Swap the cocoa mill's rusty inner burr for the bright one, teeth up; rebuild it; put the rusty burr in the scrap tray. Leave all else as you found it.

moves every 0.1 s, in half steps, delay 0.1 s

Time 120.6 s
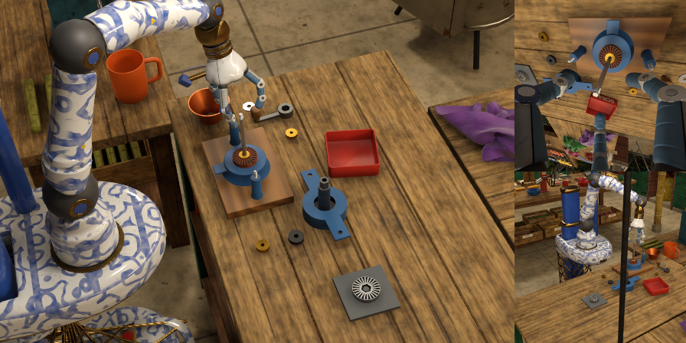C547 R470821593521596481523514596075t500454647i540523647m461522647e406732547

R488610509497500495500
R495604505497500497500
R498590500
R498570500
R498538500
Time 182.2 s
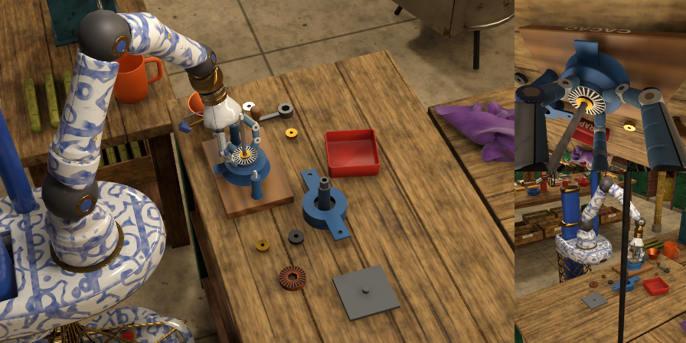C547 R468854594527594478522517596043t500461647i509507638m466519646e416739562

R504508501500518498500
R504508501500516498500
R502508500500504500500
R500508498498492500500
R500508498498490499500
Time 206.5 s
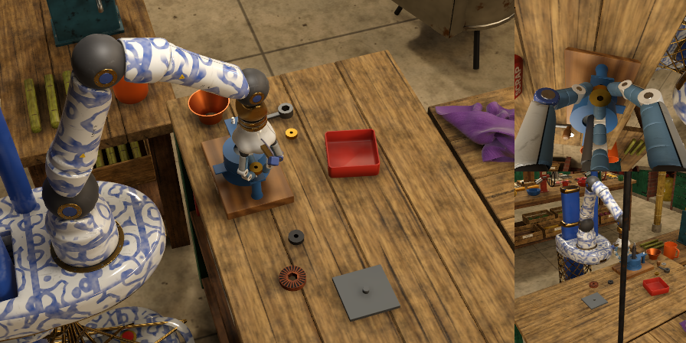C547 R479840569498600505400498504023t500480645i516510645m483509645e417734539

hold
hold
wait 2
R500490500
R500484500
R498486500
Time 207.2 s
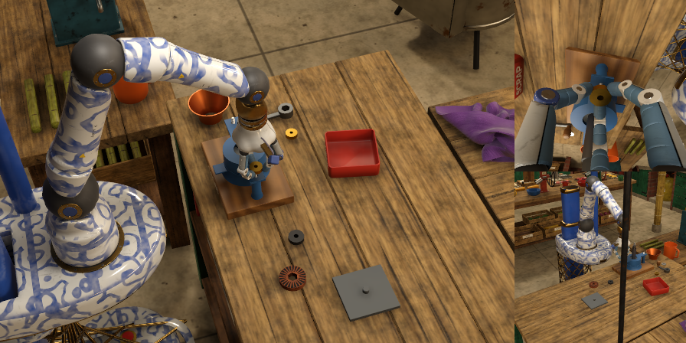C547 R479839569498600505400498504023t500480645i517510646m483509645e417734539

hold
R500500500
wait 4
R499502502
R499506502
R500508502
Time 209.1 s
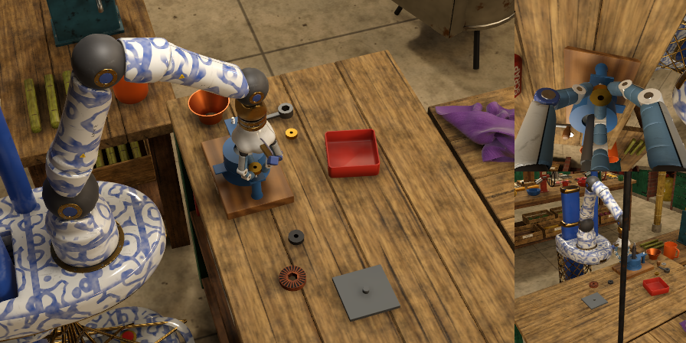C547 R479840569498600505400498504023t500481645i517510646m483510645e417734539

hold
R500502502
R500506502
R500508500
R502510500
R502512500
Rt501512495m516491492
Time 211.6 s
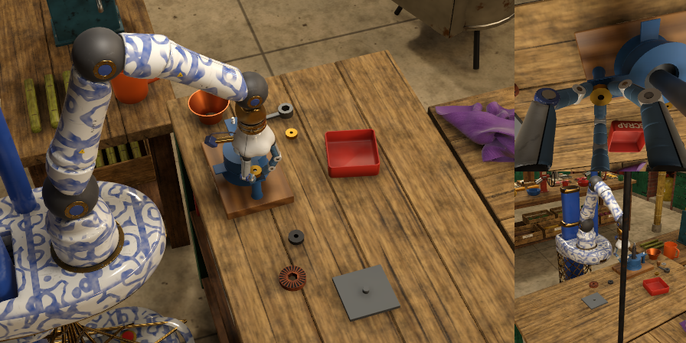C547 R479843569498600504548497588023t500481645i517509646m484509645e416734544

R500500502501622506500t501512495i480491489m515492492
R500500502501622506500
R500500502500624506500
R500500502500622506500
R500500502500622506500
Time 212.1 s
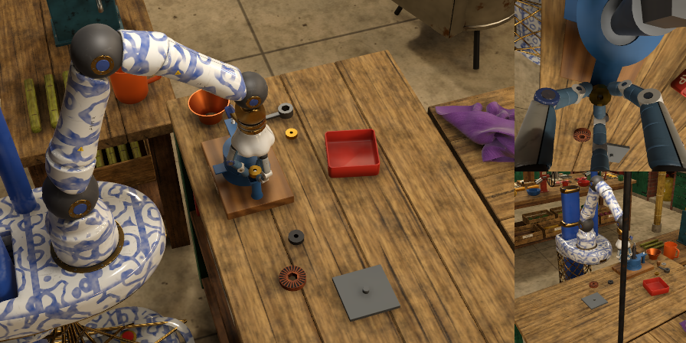C547 R479843569498600504600502495023t500480646i517509646m483508645e415734547

R500500502499622504500
R500500502499622504500
R500500502500624506500
R500500502500624506500
R502500501499622504500e493502520
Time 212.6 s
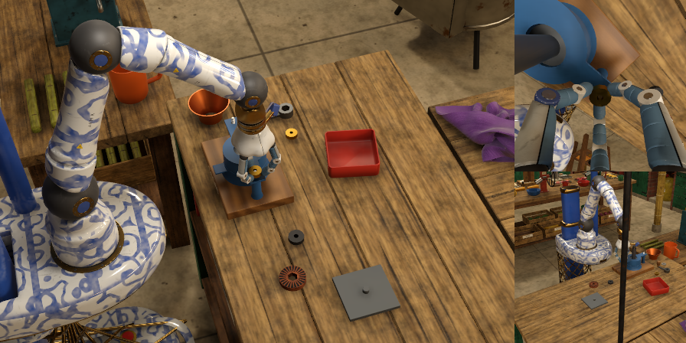C547 R479843569498600504539505408023t500480646i516510646m482509646e414735550

R502500501499622504500t501509496i486491492m513495494
R502500501500622506500t500503499i495497498m505498498
R502500501501606504500t500499500i501500500m500499500
R500500502500524500500t500498500i501500500m499500500
R500500500501434496500t500497500i501500500m499500500
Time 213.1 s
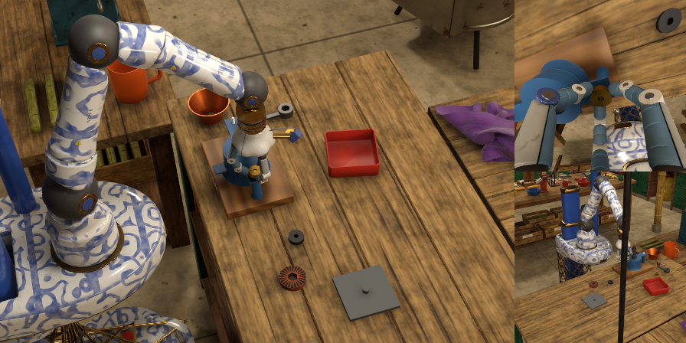C547 R479843569499600505444503417026t500480646i517511646m481510646e413735554

R500500500501388496500t500497500i501500500m499500500
R500500500500378494500i502500499m499501499
R502500500500378494500
R500500498500376494500
R500498498501378496500m500501500
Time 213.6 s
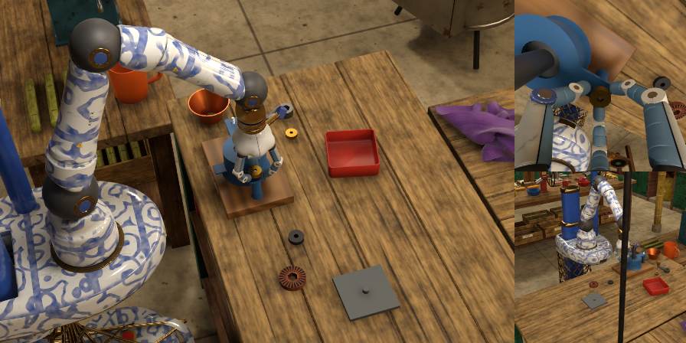C547 R479843569499600504541505409031t500477646i520512645m478510646e414735551

R500498500501378496500
R502500500500378494500t500499501i501501501
R500500500500378494500t500498501i502501501m500501501
R500500500500378494500
R500500500501378496500t500499500
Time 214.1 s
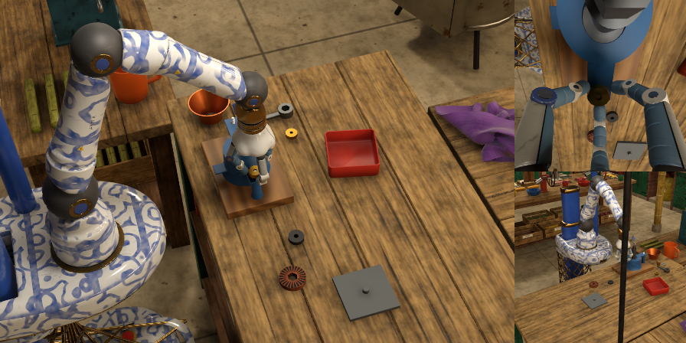C547 R479843569499600504600501497034t500475647i521513646m478512646e415734547

R500500498501378496500t500499500m500501500
R500500498500378494500
R500498500500378494500
R500498500500378494500i501500500
R500500500500376494500
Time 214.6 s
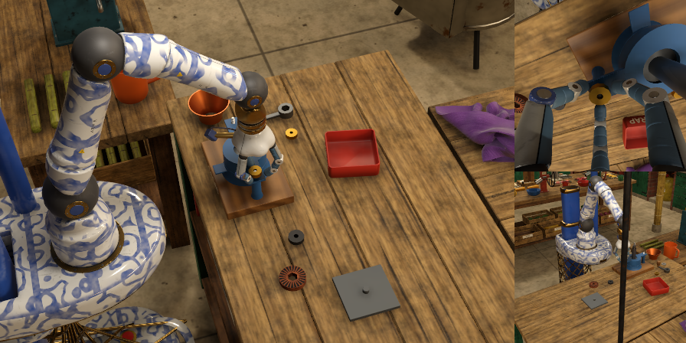C547 R479843569499600504546497588035t500474647i522513646m478513646e416734544

R500500500501378496500
R500500498501378496500
R501500498500378494500t500503500i498499500m502499500
R500498500500378494500t500505500i496498500m504498500
R500498500500378494500t500505500m504498500
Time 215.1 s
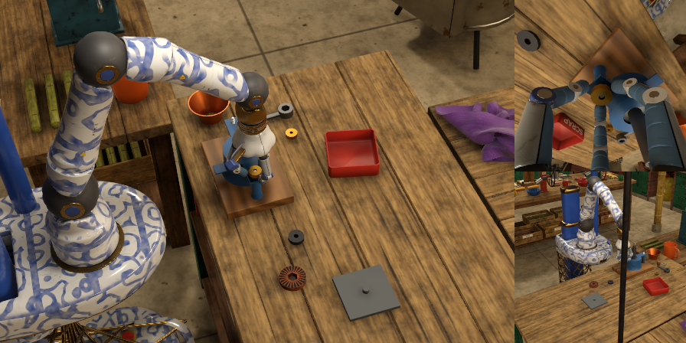C547 R479843569499600504440496580033t500476647i522512646m479512646e417734541

R500500500500378494500t500505500i496498500m504497500
R500500498501394496500t500501500i499500500m500499500
R500500498500478500500t500504498i495496497m506497497
R502500500500566502500t500509496i488492494m513494494
R500500500499612504500t500514493i482489490m520489489
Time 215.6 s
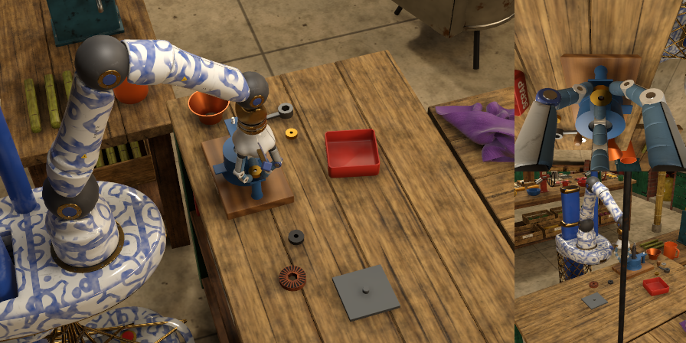C547 R479843569498600504404497529026t500481646i519511646m481511647e418734539

R500498500500622506500i481490490m518488490
R500498500500624506500t500512494i481491490m516488490
R500498500500624506500
R502498500500622506500i481492490m515488490e494500518
R502498500500622506500m515488491
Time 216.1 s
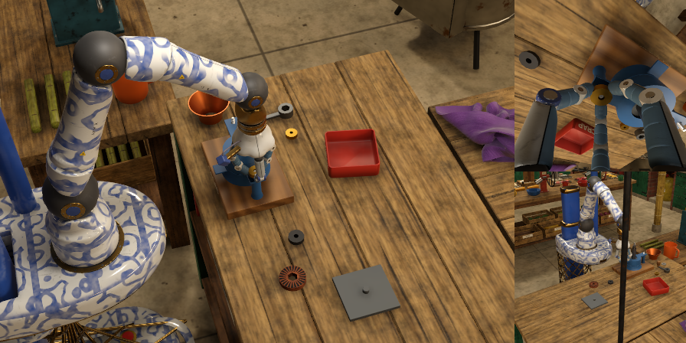C547 R479843569498600505483495598023t500482646i519510646m483511646e417734541

R500498502499622504500
R502498501500622506500
R502498501500622506500
R502498501500624506500
R502498500500624506500
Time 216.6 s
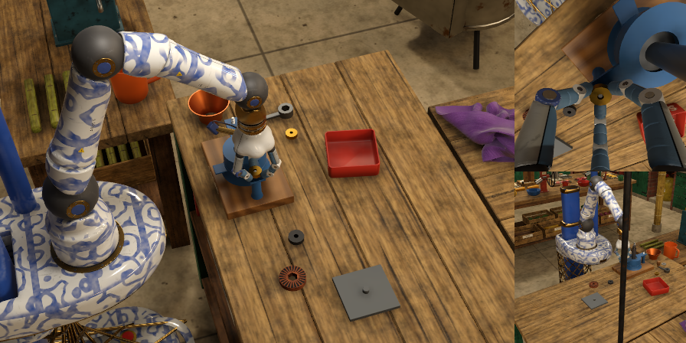C547 R479843569498600504581499558023t500481646i518510646m483509645e416734545

R502498500500622506500
R502498500499622504500t500515493i482493491m514489492
R502498500499624504500
R502498500500622506500
R502498500500622506500t500515493i485492492
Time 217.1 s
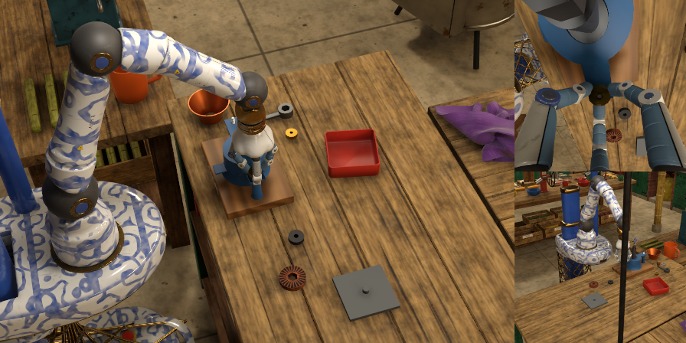C547 R479843569498600504588503452023t500480646i516510645m482508646e415734548

R502498500499622504500
R502498500499624504500
R502498500501622506500
R502498500500622506500t500512495i490493495m513493494
R500498500499622504500t500504498i497497498m505498498
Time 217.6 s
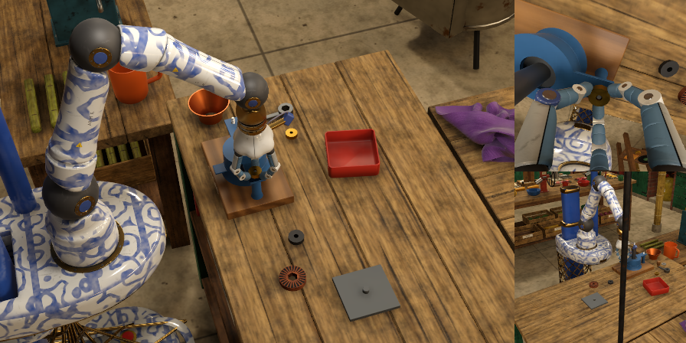C547 R479843569498600505496505400023t500480646i515511645m481508646e414735551

R500498502499614504500t500499500i501500500m501500500
R502498501500574502500t500498500i501500500m499500500
Rt500498500i501501500
R500500500500504500500t500497500i501501500m499499499
Rt500497500i502501500m499499499
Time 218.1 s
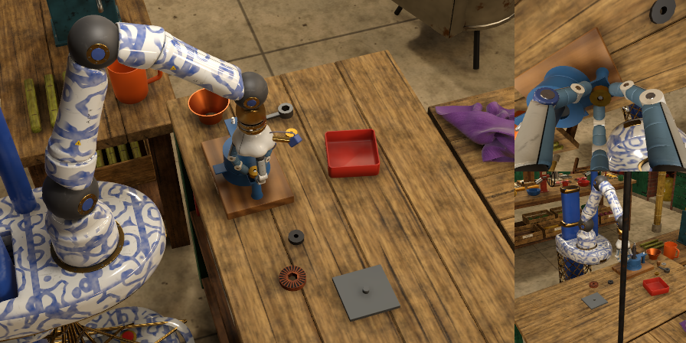C547 R479843569499600505435503424029t500478646i517512646m478510647e413735554

Rm499500499
Rm499500499
R500500500500474500500
R500500500500426498500t500499500i501500500m500501500
R500500500500392494500i502500500m500502501
R500498500500380494500i503500500
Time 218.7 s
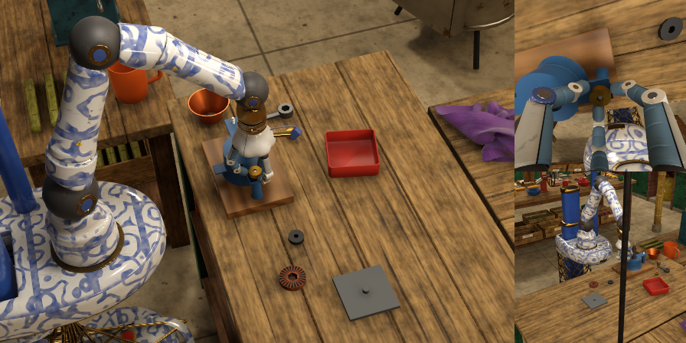C547 R479843569498600504465503407033t500475646i519513646m477510646e413735553

R500498498500376494500m500502500
R500500500501376496500i502500501m501501500
R500500500501378496500
R500500500500378494500
R500498500502378493500
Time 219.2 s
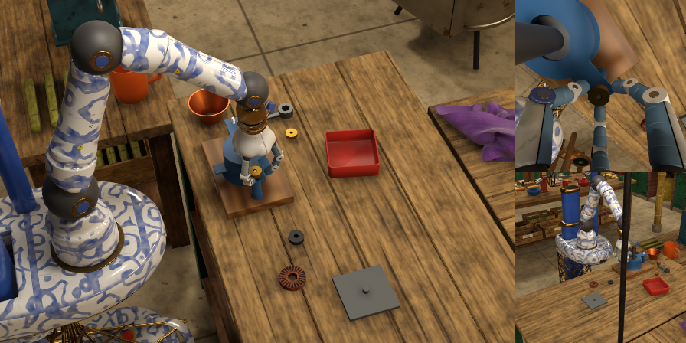C547 R479843569498600504569504427035t500475646i523513647m478513646e415735549

R500500500501378496500t500499500
R500500500500378494500
R500500500500378494500
R500498498500378494500
R502500500501378496500
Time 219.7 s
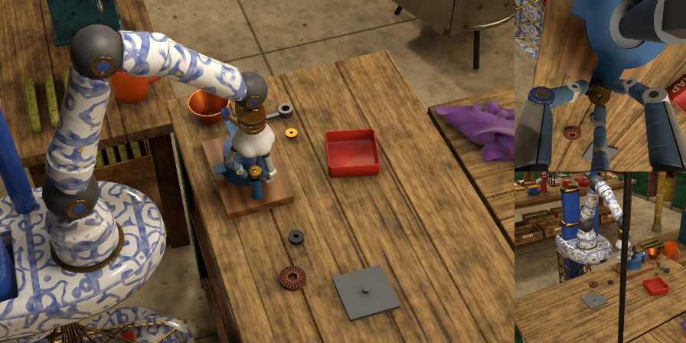C547 R479843569499600504595500530036t500474646i523513647m478513646e415734546

R500500500501378496500
R500500500500378494500
R500500498500378494500
R500500500500378494500e501500496
R500500500500378494500
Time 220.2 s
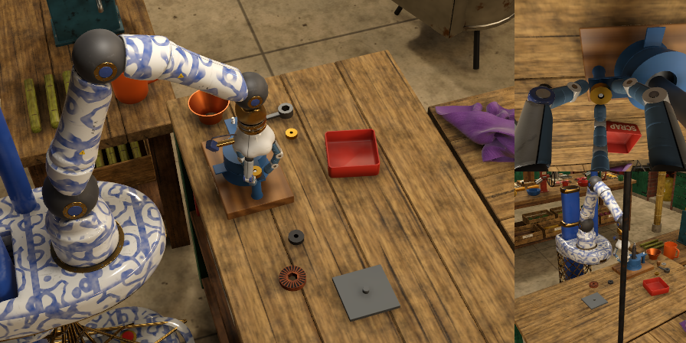C547 R479843569499600505515496599036t500474646i523513647m478513646e417734543

R500500500500378494500
R500498498500378494500t500504500i495497500m504498500
R500498500500378494500
R500500500500378494500t500504500i495497500m504498500
R500500500500378494500t500504500i499499499m504498500
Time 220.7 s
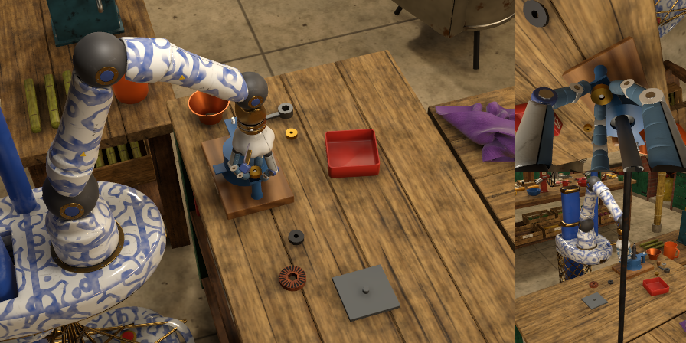C547 R479843569499600505417496556029t500477646i519512647m481511646e417734540

Rt500501500i496497498m502499499
R500500500500526502500t500505498i490494495m508496496
R500500500500596506500t500509495i484491492m515492492
R502500500500620506500m513492493
R500498500499622504500t500509495i483493491m514491492
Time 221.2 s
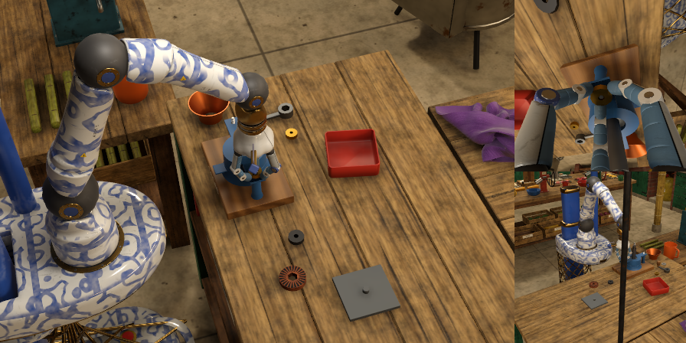C547 R479843569498600505418496557023t500481645i518509646m483510646e418734540

R500498500500624506500t500510495i480492490m515490491
R502498501500624506500m516489491
R502498501500622506500
R502498501500622506500t500511495i479493489
R502498501500622506500
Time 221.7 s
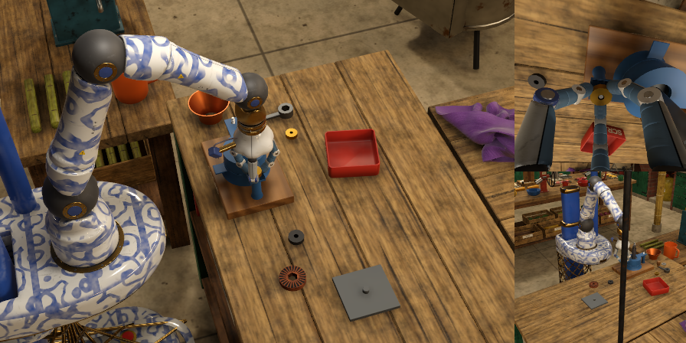C547 R479843569498600505516496599023t500481645i519507646m484510645e417734543

R502498501499622504500
R502498500499624504500
R504498499500624506500i479495490m514490492
R504498501500622506500
R504498501500622506500
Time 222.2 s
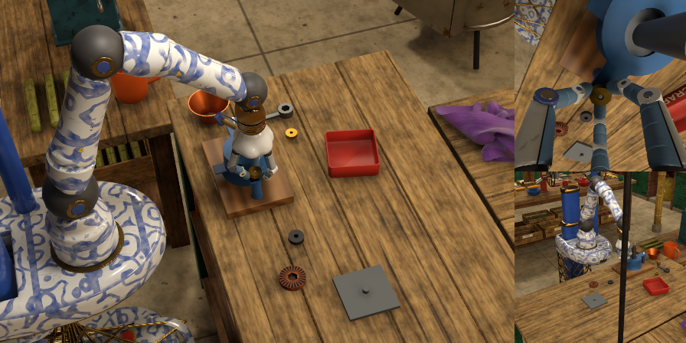C547 R479843569498600504596500528023t500480645i518507646m483509645e416734545

R504498499500622506500
R502498500499624504500
R502498500499624504500
R502498500501622504500e492500518
R501498498501622506500
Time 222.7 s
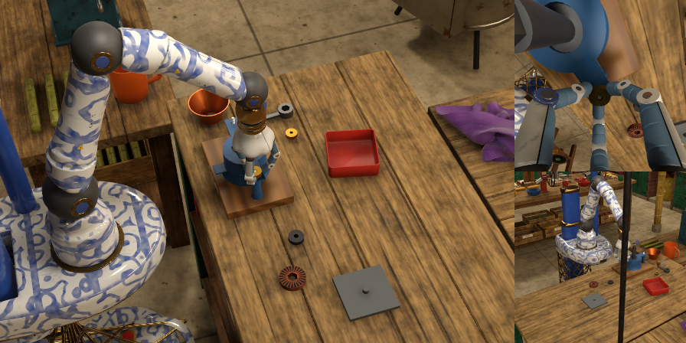C547 R479843569498600504567504426023t500479646i516508646m482507645e415735549

R502498500500622506500t500513494i482495491m517493492
R502498500500622506500
R500498500499624504500t500507497i491497496m510496496
R500498500499624504500t500499500i500499500m501499500
R500498500499570504500t500498500i501500500m500499500
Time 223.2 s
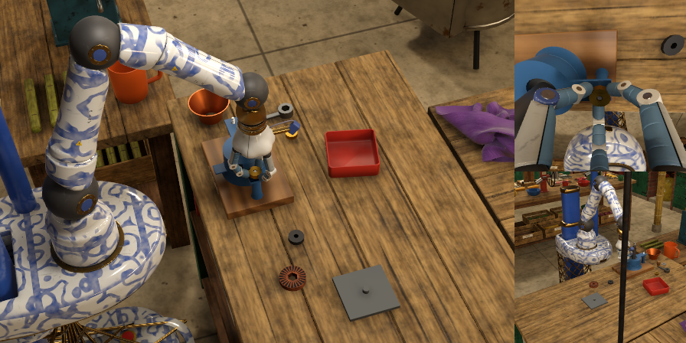C547 R479843569499600505462504407024t500480645i516509646m481509646e413735553

R500498500500474500500t500497500i501501499m499499499
R500500500501404496500t500497500i501501499m499499499
R500500500500380494500i501501500m499500499
R500500500500378494500t500499500i501500500
R500500500500376494500i501500500m500501499
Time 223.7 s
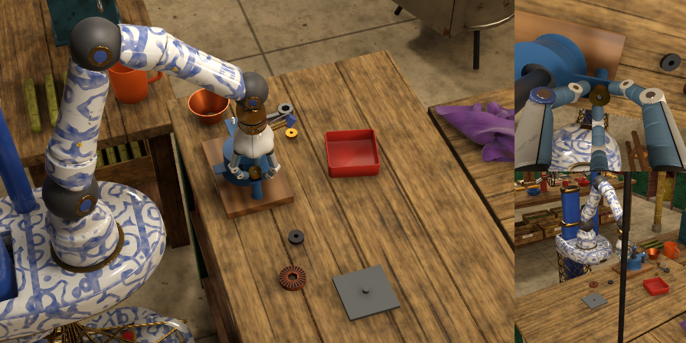C547 R479843569498600504508504400030t500476646i519510646m478508646e414735552

R500498498502378493500t500501500m500501500
R500498498500378494500t500499501i503502501m500502501
R500500500501378496500m500502501
R500500500501378496500i503502501m500502501
R502500500500378494500t500499500m500502500
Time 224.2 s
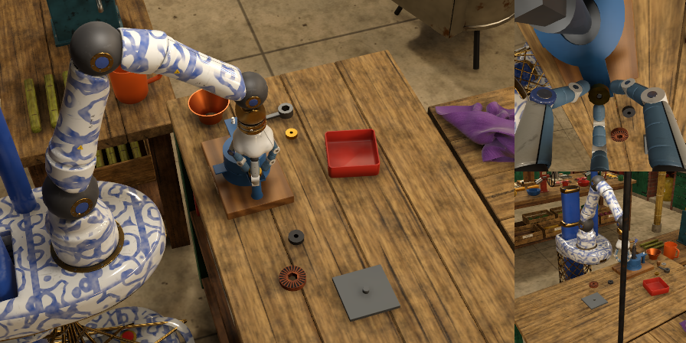C547 R479843569498600504593503464033t500475646i521511646m478511646e415734548

R500500500500376494500i501501500m500502500
R500500500501376496500
R500500500501378496500
R500500500500378494500
R500500500500378494500
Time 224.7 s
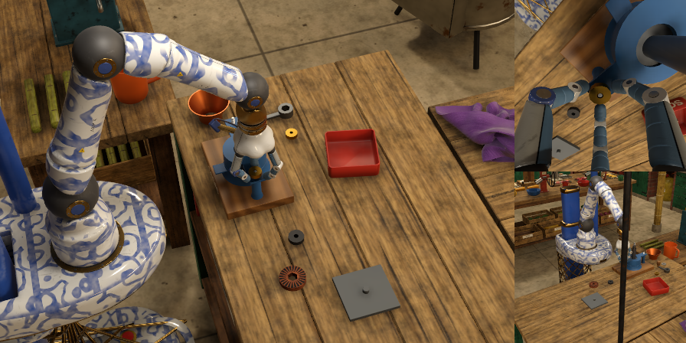C547 R479843569498600505573498569035t500474646i522512647m478513646e416734545

R500500500500378494500
R500500500500378494500
R500498500500378494500
R500498500501378496500
R500500500501378496500
